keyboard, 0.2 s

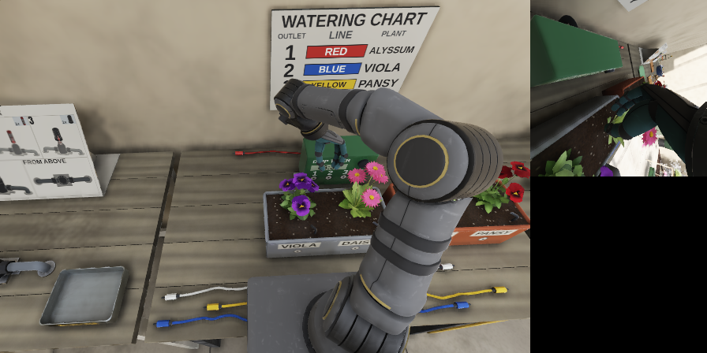R 166 508 413, 7 91 -40, 94 8 33, 24, tips 13 21 104, 20 58 106, 5 58 105. Base. Head -3 53. Camera 1558, 0 80 60, 100 0 0

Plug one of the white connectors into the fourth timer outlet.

> a8 f22 w3 k2 e6
